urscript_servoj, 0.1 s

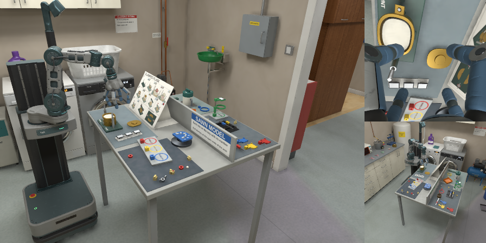R joints -32 -39 1 105 4 66 11, 331 431 1043, 8 14 -99, 55 82 16, 100, tips 0 -60 158, 59 0 158, 0 59 157, -60 0 158. Torso joints 570. Base. Camera 1830 -101 1667, -74 51 -44, 55 83 3
servoj([-0.5637, -0.6758, 0.0169, 1.8239, 0.0691, 1.1442, 0.1950])
rq_move(96)
set_thumb([0.000, -0.060, 0.158])
set_index([0.059, 0.000, 0.158])
set_middle([0.000, 0.059, 0.157])
set_ring([-0.060, 0.000, 0.158])
set_torso([0.570])
set_base([0.000, 0.000, 0.0000])

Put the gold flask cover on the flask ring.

servoj([-0.6217, -0.5716, 0.2366, 1.5754, 0.0506, 1.2056, 0.2278])
set_thumb([0.000, -0.059, 0.158])
set_index([0.060, 0.000, 0.158])
set_middle([0.000, 0.060, 0.157])
set_base([0.000, 0.000, 0.0003])
